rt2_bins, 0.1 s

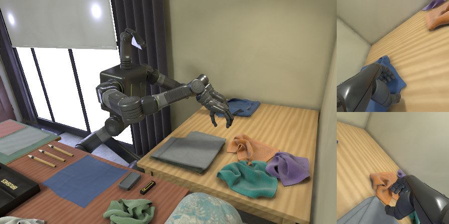R 661 -167 903, 11 1 -99, 98 14 11, 40, tips 15 19 124, 21 75 125, 4 74 125, -13 75 121, -28 77 109. L 588 180 815, 5 0 -100, -99 -11 -5, 40, tips 15 -20 124, 21 -74 126, 4 -75 126, -12 -74 122, -27 -77 109. Base. Camera 828 -1172 1413, -37 84 -40, 93 37 -7

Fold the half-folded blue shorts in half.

0 128 128 128 128 128 128 148 128 128 128 128 128 128 128 128 128 128 128 128 128 128 128 128 128 124 128 128 128 149 128 128 128 128 128 128 128 128 128 128 128 128 128 128 128 128 128 128
